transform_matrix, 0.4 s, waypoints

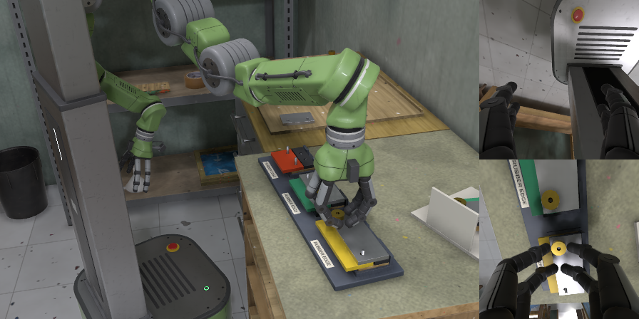R 131 -745 924, 1 0 -100, 91 -41 1, 23, tips 18 -20 145, 18 20 145, -18 10 143, -18 -9 143. L 58 188 552, -42 0 -91, 0 -100 0, 126, tips 18 74 147, 18 -74 147, -18 -74 147, -18 74 147. Base. Camera -378 -1273 1465, 44 74 -50, 84 -53 -5
right matrix: 0.414 0.910 0.007 0.131 0.910 -0.414 0.002 -0.745 0.005 0.006 -1.000 0.924; gripper: 0.023; thumb: 0.018 -0.020 0.145; index: 0.018 0.020 0.145; middle: -0.018 0.010 0.143; ring: -0.018 -0.009 0.143
left matrix: 0.907 0.000 -0.421 0.058 0.001 -1.000 0.002 0.188 -0.421 -0.002 -0.907 0.552; gripper: 0.126; thumb: 0.018 0.074 0.147; index: 0.018 -0.074 0.147; middle: -0.018 -0.074 0.147; ring: -0.018 0.074 0.147
base: 0.000 0.000 0.000

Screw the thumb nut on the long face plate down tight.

right matrix: -0.057 0.998 0.005 0.139 0.998 0.057 -0.004 -0.746 -0.004 0.005 -1.000 0.923; gripper: 0.025; thumb: 0.018 -0.020 0.146; index: 0.018 0.020 0.146; middle: -0.018 0.019 0.146; ring: -0.018 -0.019 0.147
left matrix: 0.907 0.000 -0.421 0.059 0.001 -1.000 0.002 0.189 -0.421 -0.002 -0.907 0.552
